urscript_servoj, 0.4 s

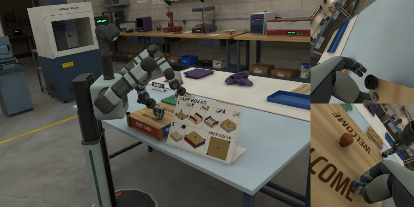R joints 126 -9 67 133 55 27 15, 317 75 905, 1 0 -100, 82 57 1, 0, tips 9 35 101, 19 39 104, 4 43 104, -9 35 51. L joints 129 22 41 114 49 16 3, 525 163 924, -1 0 -100, -99 -17 1, 46, tips 13 -10 104, 20 -68 105, 6 -69 105, -8 -34 55. Torso joints 707. Base. Camera 480 -1580 1613, -10 93 -34, 99 7 -10
servoj([2.2030, -0.1609, 1.1746, 2.3150, 0.9570, 0.4774, 0.2559]) # right
rq_move(255) # right
set_thumb([0.009, 0.035, 0.101]) # right
set_index([0.019, 0.039, 0.104]) # right
set_middle([0.004, 0.043, 0.104]) # right
set_ring([-0.009, 0.035, 0.051]) # right
servoj([2.2512, 0.3880, 0.7116, 1.9830, 0.8612, 0.2729, 0.0533]) # left
rq_move(108) # left
set_thumb([0.013, -0.010, 0.104]) # left
set_index([0.020, -0.068, 0.105]) # left
set_middle([0.006, -0.069, 0.105]) # left
set_ring([-0.008, -0.034, 0.055]) # left
set_torso([0.707])
set_base([0.000, 0.000, 0.0000])

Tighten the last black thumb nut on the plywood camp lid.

servoj([2.1985, -0.1632, 1.1710, 2.3144, 0.9549, 0.4788, 0.2546]) # right
rq_move(254) # right
set_thumb([0.008, 0.036, 0.101]) # right
set_index([0.020, 0.040, 0.104]) # right
set_middle([0.004, 0.044, 0.105]) # right
set_ring([-0.009, 0.035, 0.050]) # right
servoj([2.1915, 0.2142, 0.7424, 1.8935, 1.0751, 0.1926, 0.4825]) # left
rq_move(107) # left
set_index([0.020, -0.069, 0.105]) # left
set_base([0.000, 0.000, -0.0004])
